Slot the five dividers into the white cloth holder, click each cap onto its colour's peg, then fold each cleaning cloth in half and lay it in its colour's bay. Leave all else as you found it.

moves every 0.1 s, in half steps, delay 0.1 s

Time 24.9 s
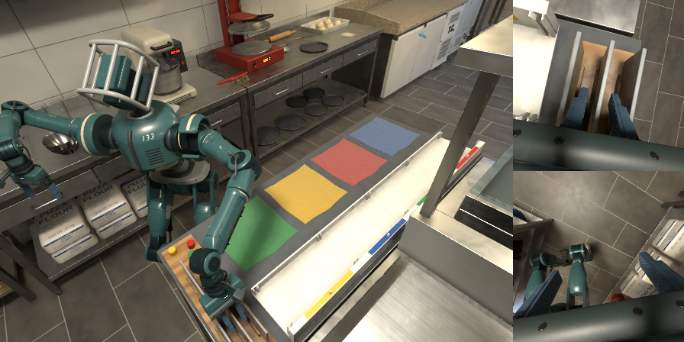C541 R285678437500600500402500518110e249622503 L471707328527591468423501437030e479640415

L500514498
hold
hold
L500500500500500500470
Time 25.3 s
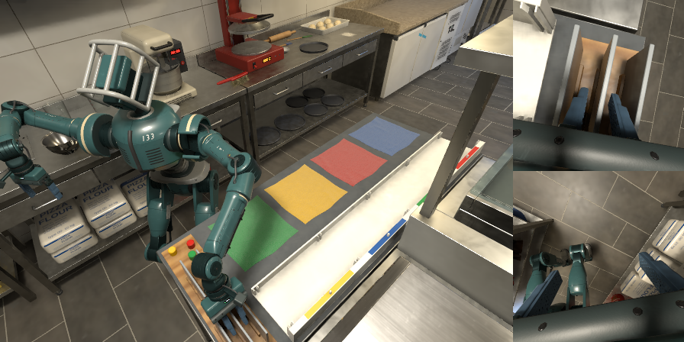C541 R285678437500600500402500518110e249622503 L471709328527591468423501437030e479641415

hold
hold
hold
hold
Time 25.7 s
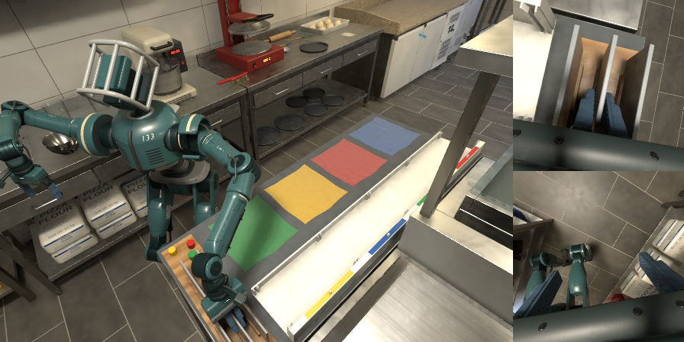C541 R285678437500600500402500518110e249622503 L471709328527591468423501437006e479641415

hold
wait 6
L500488500
L500474500
L500456500
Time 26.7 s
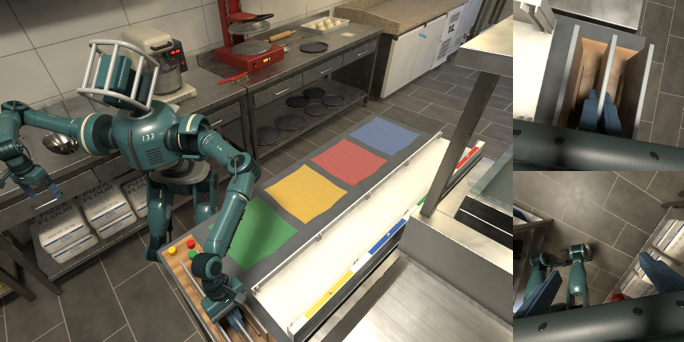C541 R285678437500600500402500518110e249622503 L471708328527591468423501437005e479640415

L500448500
L500444500500500502500
L500444500
L502444500
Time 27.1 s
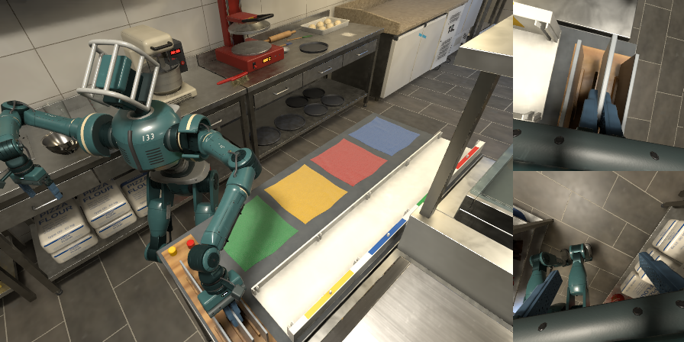C541 R285678437500600500402500518110e249622503 L471697328527591467423500437005e480637417

L504448501
L515460507e506478511
L526474513e517488517
L537486519e526496523
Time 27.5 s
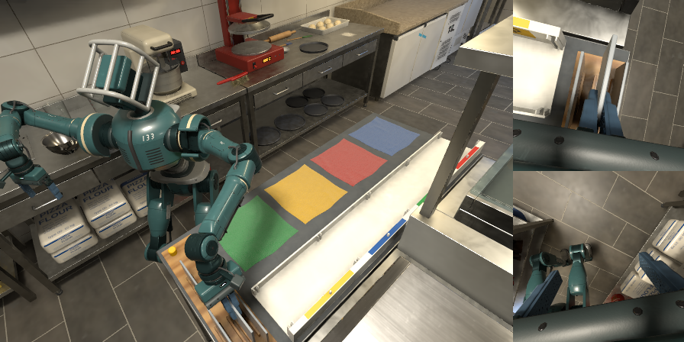C541 R285678437500600500402500518110e249622503 L473688329527591467423500437005e481633419

L545494522
L548500525
L550500527
L550500527
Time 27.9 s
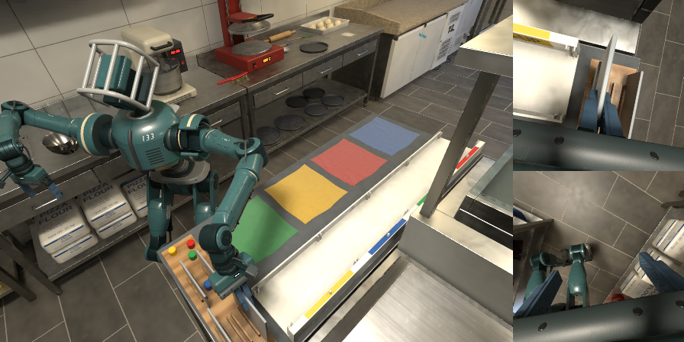C541 R285678437500600500402500518110e249622503 L482687334526591467423500437005e488634425

L548500525
L547502523
L543508522
L530522515
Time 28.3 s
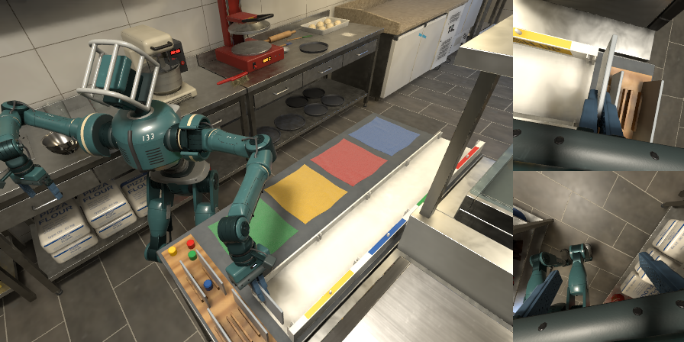C541 R285678437500600500402500518110e249622503 L492687339526591467423500437005e494636431

L517534509
L506538503
L502532500
L500518502
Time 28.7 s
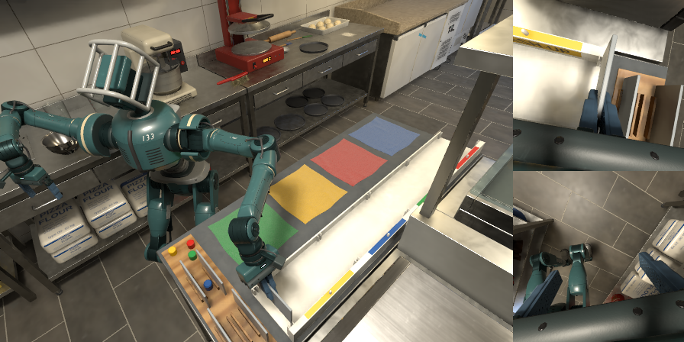C541 R285678437500600500402500518110e249622503 L495694341526591468423500437005e495639432

L500506500
hold
hold
hold
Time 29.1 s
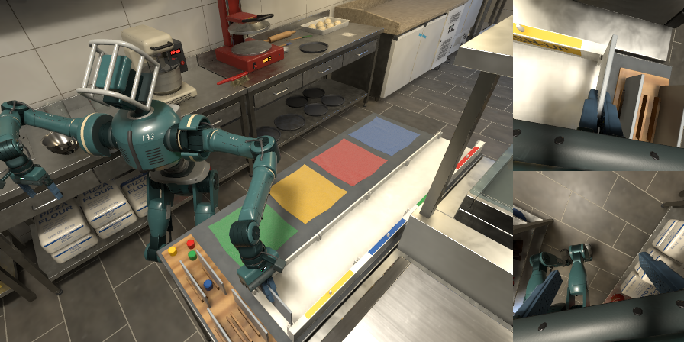C541 R285678437500600500402500518110e249622503 L495695341526591468423500437005e495639432

L498502500
L498504500498498500500
L498508500
L500510500
L500512500
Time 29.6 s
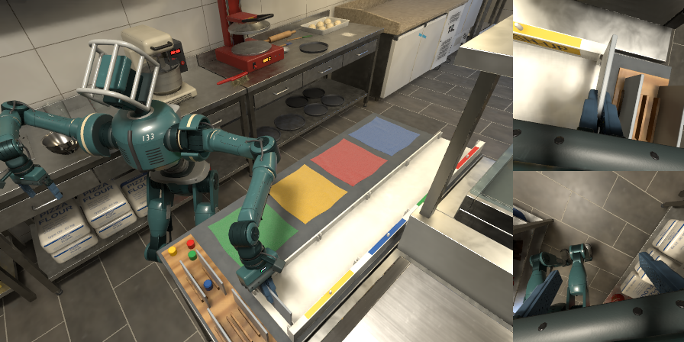C541 R285678437500600500402500518110e249622503 L495697341527590467423500436005e495639432

L500512500
L500510500
L500510500
L500510500
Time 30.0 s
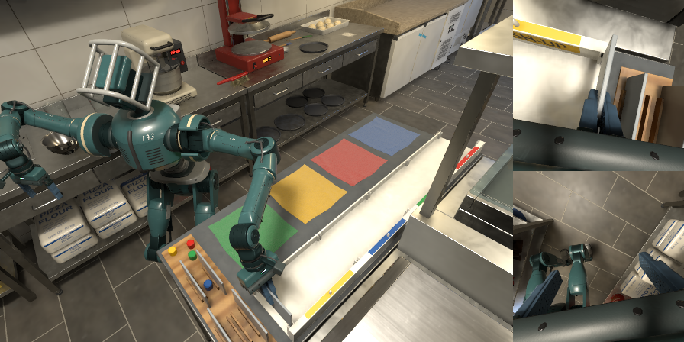C541 R285678437500600500402500518110e249622503 L495699341527590467423500436005e495640432

L500512500
L500512500
L500512500
L500510500
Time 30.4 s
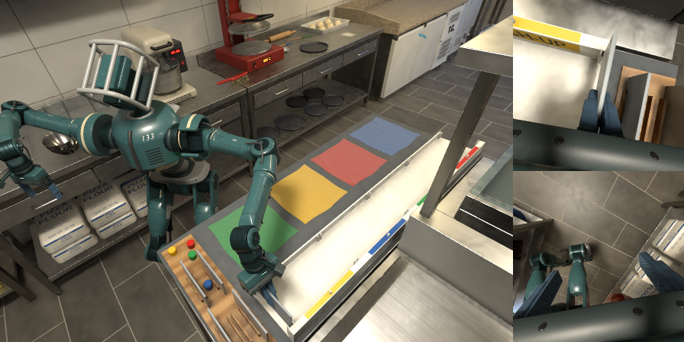C541 R285678437500600500402500518110e249622503 L495702341527590467423500436005e495641431

L500510500
L500510500
L500512500
L500512500e497496495
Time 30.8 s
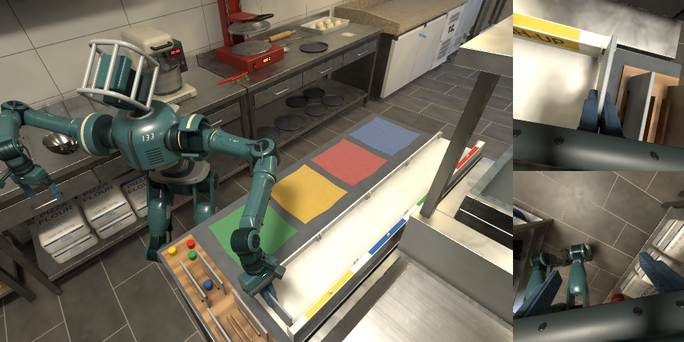C541 R285678437500600500402500518110e249622503 L495704341527590467423500436005e495642431

L500512500
L498510500
L500512500
L500512500
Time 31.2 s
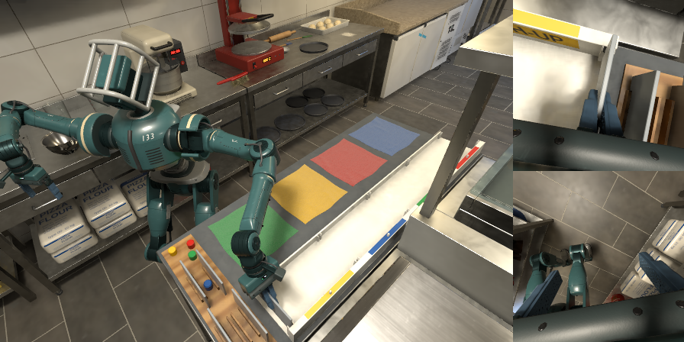C541 R285678437500600500402500518110e249622503 L495706341527590467423500436005e495641431

L500512500
L500510500
L500510500
L498512500e500512498
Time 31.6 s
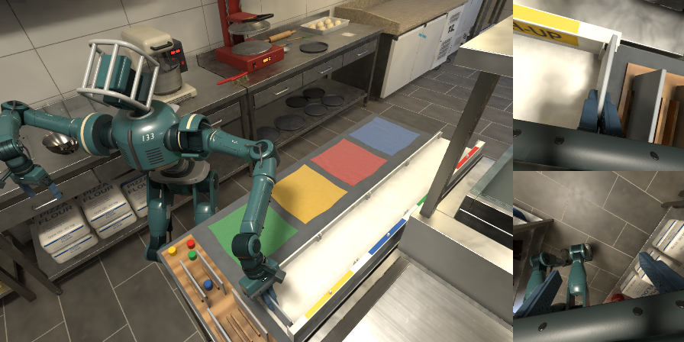C541 R285678437500600500402500518110e249622503 L495709341527590467423500436005e495642430

L498512500e500512498
L500510500e502512500
L500508500e500506498
hold
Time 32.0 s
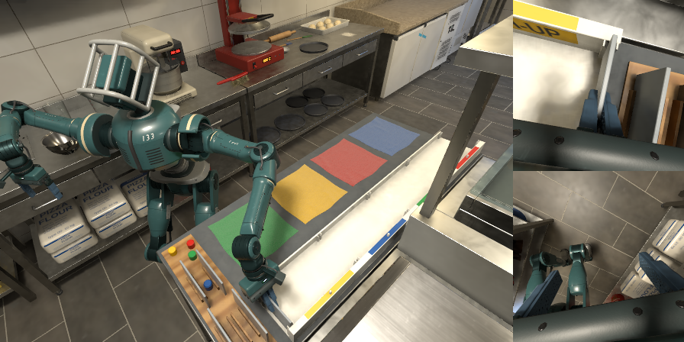C541 R285678437500600500402500518110e249622503 L495710341527591467423500436005e495644430

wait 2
L500512500
L502514500
L502518500
L502520500
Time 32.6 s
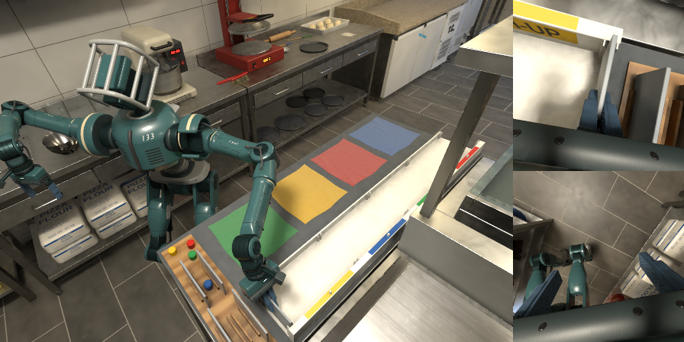C541 R285678437500600500402500518110e249622503 L495710341527591467423499436005e495644430

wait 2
L502514500
L502506500
L502500500
L502494500
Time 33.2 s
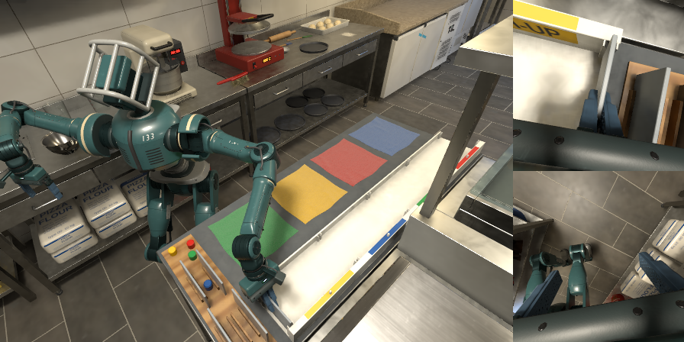C541 R285678437500600500402500518110e249623503 L495710341527591467423500436005e495644430

hold
hold
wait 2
L500502500
L500506500500500500525
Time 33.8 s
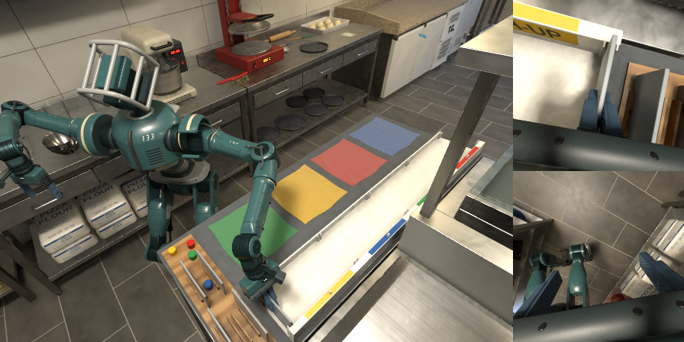C541 R285678437500600500402500518110e249622503 L495709341527590467423500436005e495644431

L500506500
hold
hold
hold
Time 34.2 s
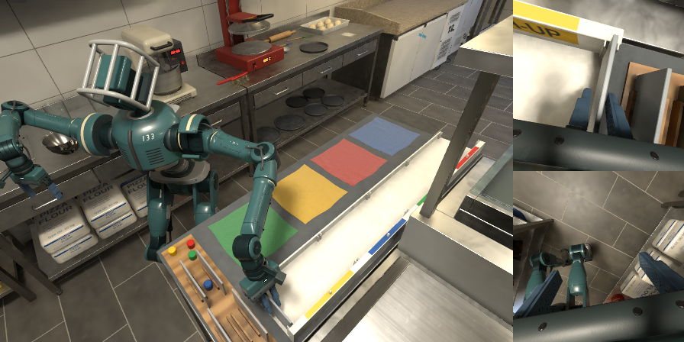C541 R285678437500600500402500518110e249622503 L495710341527590467423500436030e495644430

hold
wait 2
L500488502
L498474502
L498458502
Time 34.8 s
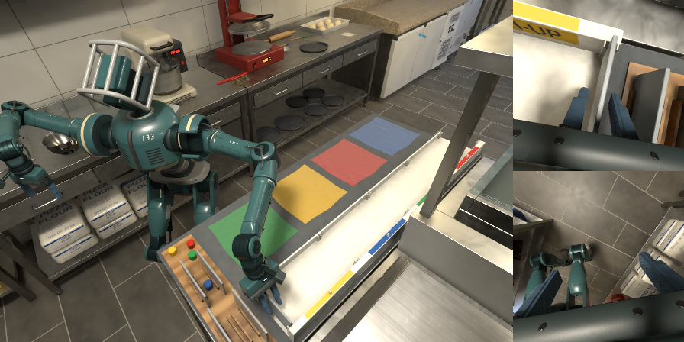C541 R285678437500600500402500518110e249622503 L495708341527590467423499436030e495644431

L500452502
L498448500502500500500
L494450497
L485458491
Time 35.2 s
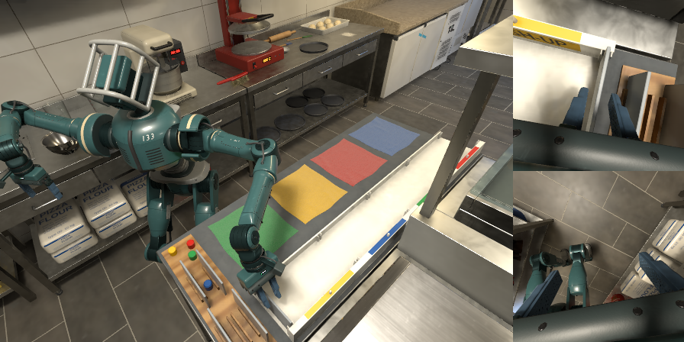C541 R285678437500600500402500518110e249622503 L494697341527591468423500436030e496641432

L476472488500500498500
L465486480
L456496474
L452502473
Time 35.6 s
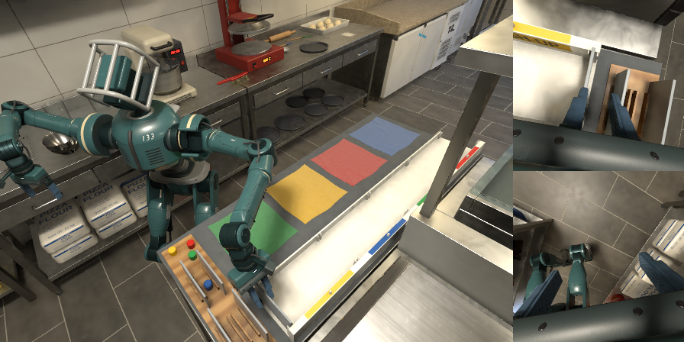C541 R285678437500600500402500518110e249622503 L488694337527591468423501436030e491639427

L450502473e467486470
L450502473
L450498471
L452500473
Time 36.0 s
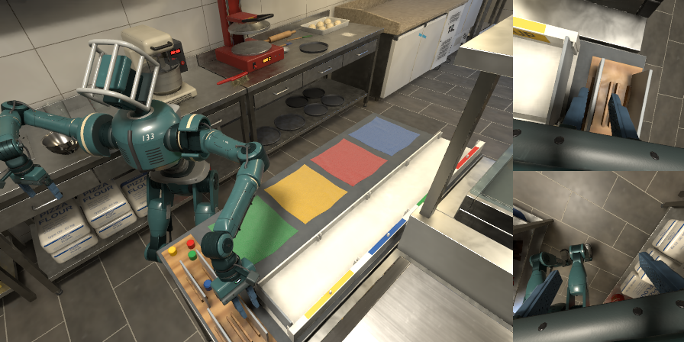C541 R285678437500600500402500518110e249622503 L478694331527591468423501436030e484637420

L452500473
L452502473
L452502471
L458506474
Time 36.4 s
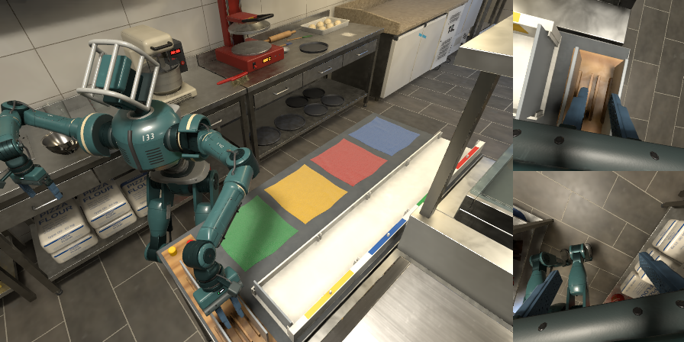C541 R285678437500600500402500518110e249622503 L468694325527591468423501436030e476637414

L465516480
L478530486
L489542492
L498550498
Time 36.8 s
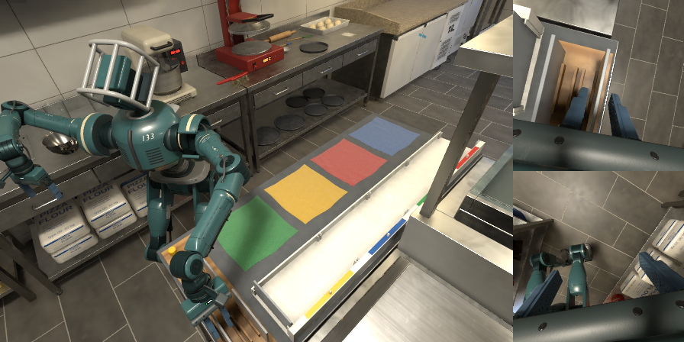C541 R285678437500600500402500518110e249622503 L463699322528591468423501436030e471640410

L500552498
L502546498
L500536498
L500518500
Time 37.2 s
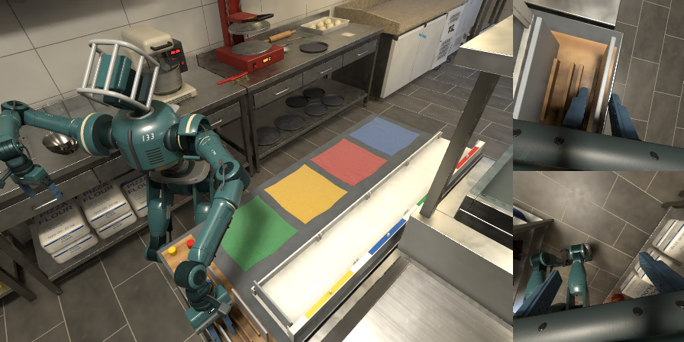C541 R285678437500600500402500518110e249622503 L463709321528591468423501436030e470644409

L500506500
hold
L500500500500500500470
L500500500
hold
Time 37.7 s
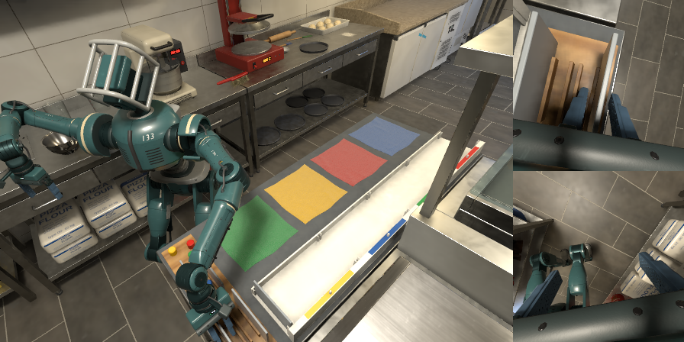C541 R285678437500600500402500518110e249622503 L463710321528590468423501436026e470644409

hold
hold
hold
hold
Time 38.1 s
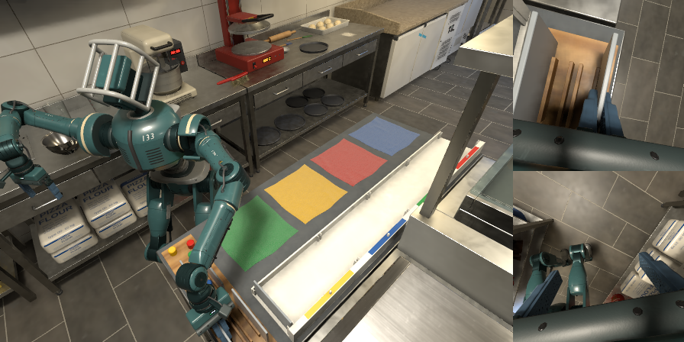C541 R285678437500600500402500518110e249622503 L463710321528590468423501436005e470644409

hold
L500480500
L500460500
L500436500500502502500
L502424500
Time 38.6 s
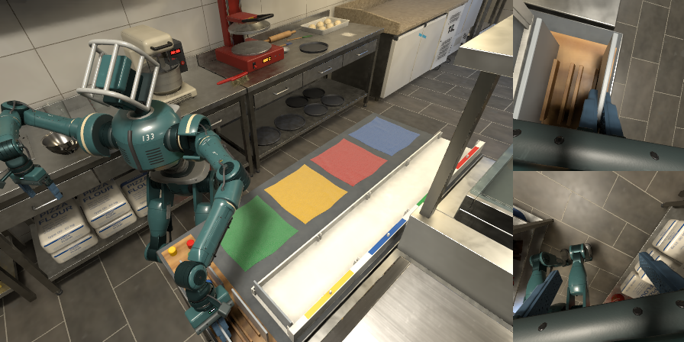C541 R285678437500600500402500518110e249622503 L463704321527591468423501436005e471641410

L504418501
L507424505
L525446517
L543468530
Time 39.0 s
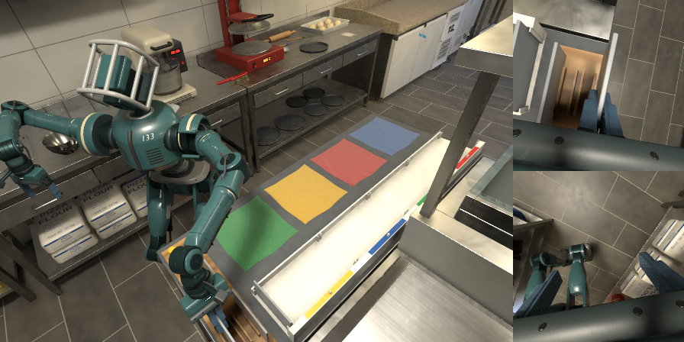C541 R285678437500600500402500518110e249622503 L464688322526591467422500437005e473636412

L558488541e554486540
L565496546e561494547
L567500548e560502549
L566500550
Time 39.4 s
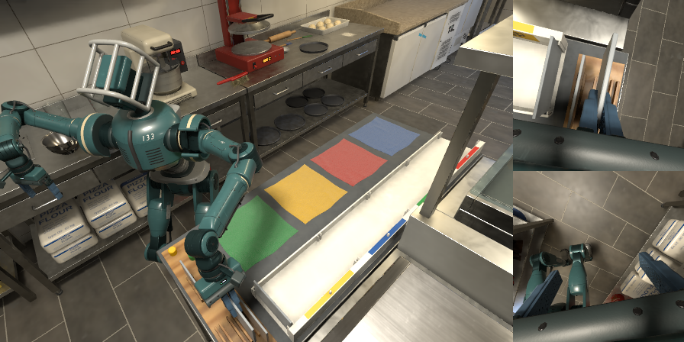C541 R285678437500600500402500518110e249622503 L476686331526591467422500437005e485634422

L566500550
L568500549
L568500549
L567500548
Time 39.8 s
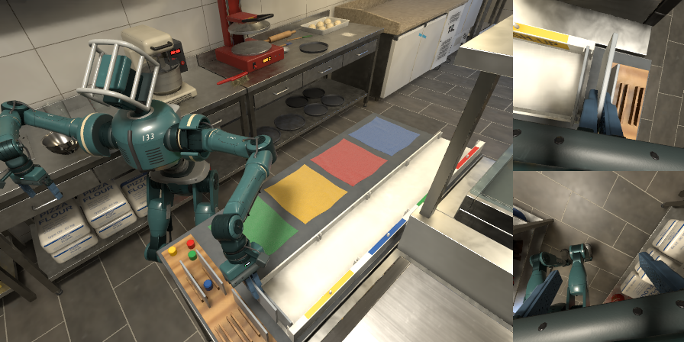C541 R285678437500600500402500518110e249622503 L490686341526591467422500437005e496637433

L567498548
L568498549
L567500548
L566500550
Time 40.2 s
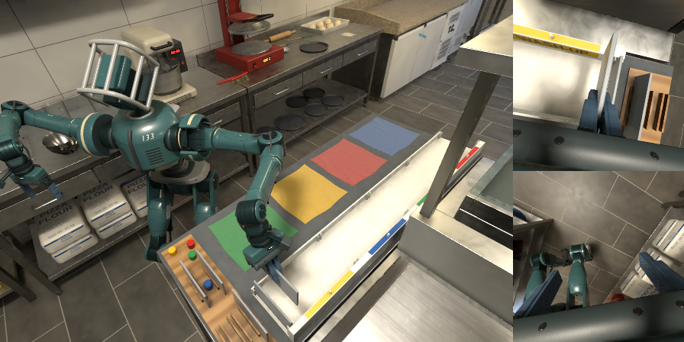C541 R285678437500600500402500518110e249622503 L504686352526591467422500437005e503642445

L566500550500498500500
L568500549
L568500549
L567498548
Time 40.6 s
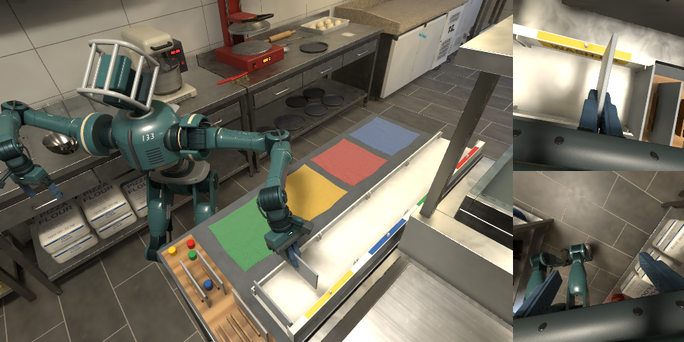C541 R285678437500600500402500518110e249622503 L517686362526591467423499437005e508648455

L567500548
L567500548
L568500549
L567500548e504530535
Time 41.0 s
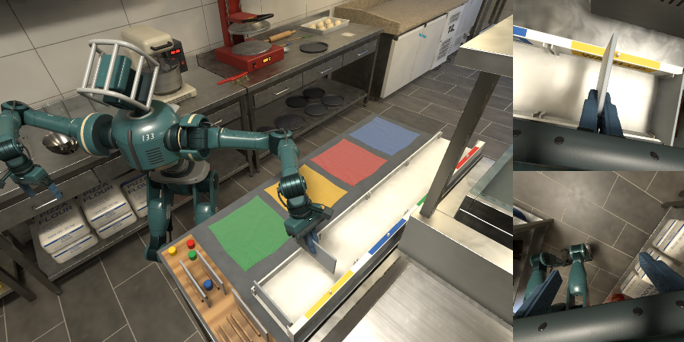C541 R285678437500600500402500518110e249622503 L531686373526591468423499437005e510654464

L567504548e503530529
L567510546
L564520540
L555532534
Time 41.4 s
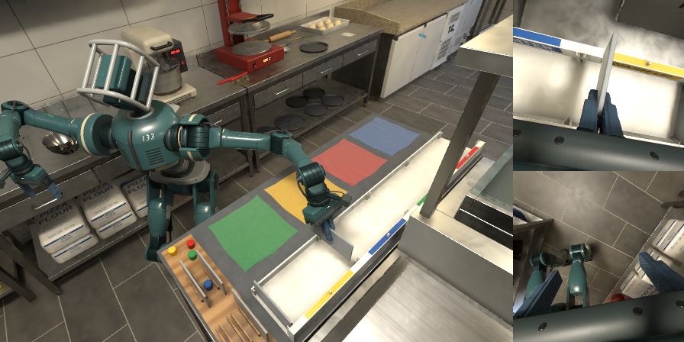C541 R285678437500600500402500518110e249622503 L545688383526591467423499437005e510659470

L535538520
L516536511
L504522503
hold
